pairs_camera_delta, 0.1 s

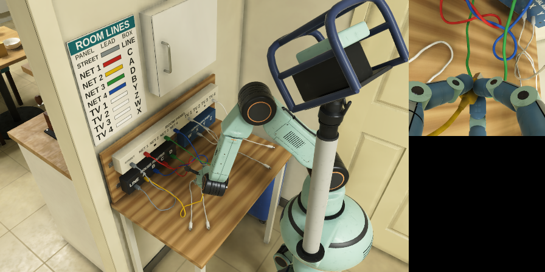R -1 160 1452, -14 -4 99, 83 -55 9, 6, tips 0 -13 146, 3 2 145, -14 9 146. Base. Camera 1200, -1 -76 -64

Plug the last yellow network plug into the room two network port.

position x=-24 y=-27 z=-10 rotation rx=+0.9 ry=-6.9 rz=-5.8 grip=-6 thumb thumb_x=+0 thumb_y=+10 thumb_z=-5 index index_x=-7 index_y=-3 index_z=-4 middle middle_x=+13 middle_y=-9 middle_z=-8
